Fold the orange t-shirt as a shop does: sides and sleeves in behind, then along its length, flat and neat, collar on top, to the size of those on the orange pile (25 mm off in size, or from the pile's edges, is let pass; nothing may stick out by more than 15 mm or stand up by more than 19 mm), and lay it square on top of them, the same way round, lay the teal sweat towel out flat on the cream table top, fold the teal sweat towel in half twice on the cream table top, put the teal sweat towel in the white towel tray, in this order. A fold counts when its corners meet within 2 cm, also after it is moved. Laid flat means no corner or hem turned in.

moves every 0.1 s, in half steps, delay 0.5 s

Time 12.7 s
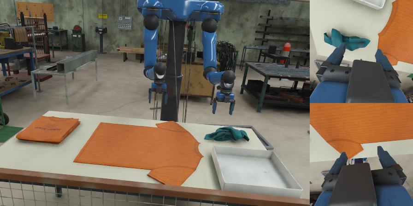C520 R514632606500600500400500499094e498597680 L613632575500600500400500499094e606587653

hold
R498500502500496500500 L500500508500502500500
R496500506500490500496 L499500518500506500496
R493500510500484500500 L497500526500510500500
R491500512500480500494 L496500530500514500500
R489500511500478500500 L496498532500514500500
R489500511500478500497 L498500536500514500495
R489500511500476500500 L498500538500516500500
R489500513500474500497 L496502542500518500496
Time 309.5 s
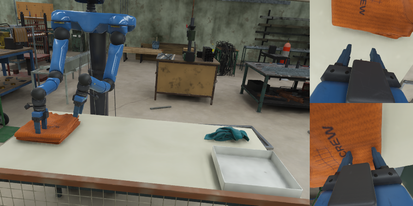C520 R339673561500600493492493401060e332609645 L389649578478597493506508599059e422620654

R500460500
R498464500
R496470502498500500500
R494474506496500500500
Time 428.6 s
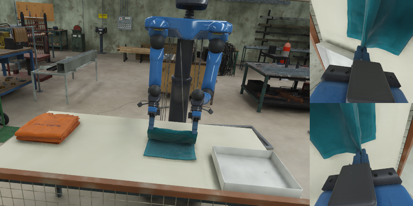C520 R504659557495591460489459409005e508627657 L569659550495592460511540591005e602625644

R497526472 L497526474
R497524476 L497526476502500500500
R497524480502500500500 L497522478
R497520482 L499520482
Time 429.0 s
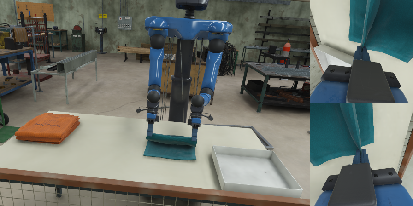C520 R503666549495592461489461409005e508625651 L568666542495592462511539592005e600622638

R498510490 L500512490
hold
hold
hold
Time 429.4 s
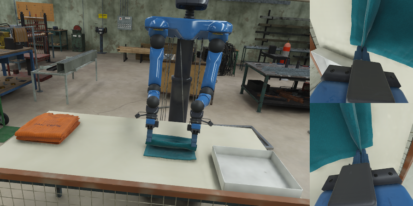C520 R503672544495593462489462408005e507623645 L567672536495593463511537592005e599619633

hold
R500500500
R500504498 L498502500
R502508496 L494506498
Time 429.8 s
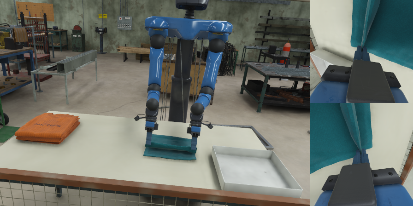C520 R502673542495593463489462408005e507622644 L567673535495593463511538592005e599618631

R502512494 L490512494
R502516492 L490514492
R502518490 L492516490
R502516490 L494518488
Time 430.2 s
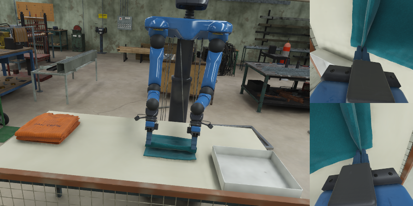C520 R502674542495593463489462408005e507622644 L567674535495593463511538592005e599618631

R500514490 L496516488
R500510490 L498512490
R500506492 L500508492
L500502496
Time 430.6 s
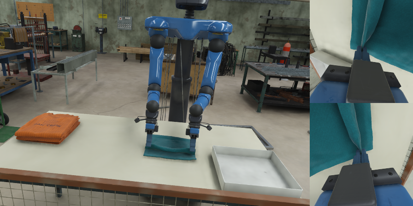C520 R503677540495593463489462408005e507621642 L565677533495593463511538592005e597616629

hold
hold
R498500496500500500511 L500498496500500500511
R498498488500500500525 L498498488500500500525
